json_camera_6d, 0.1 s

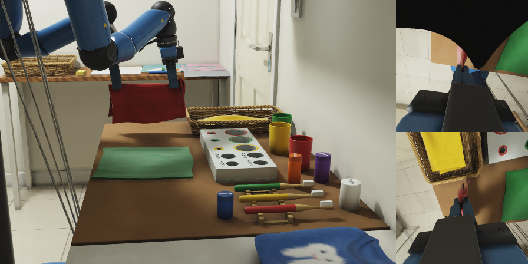R -79 -155 1592, 14 94 31, 9 30 -95, 10. L -257 -150 1577, 13 95 30, 9 29 -95, 5. Base. Camera 447, 0 -96 -27
{"right": {"position": [-0.079, -0.155, 1.592], "rotation": [0.987, -0.158, 0.043, 0.090, 0.304, -0.948], "gripper": 0.010}, "left": {"position": [-0.257, -0.150, 1.577], "rotation": [0.988, -0.146, 0.048, 0.089, 0.288, -0.954], "gripper": 0.005}, "base": [0.000, 0.000, 0.000]}

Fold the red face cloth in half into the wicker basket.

{"right": {"position": [-0.057, -0.177, 1.597], "rotation": [0.976, -0.217, 0.020, 0.093, 0.331, -0.939], "gripper": 0.005}, "left": {"position": [-0.235, -0.172, 1.581], "rotation": [0.979, -0.199, 0.038, 0.099, 0.308, -0.946], "gripper": 0.004}, "base": [0.000, 0.000, 0.000]}
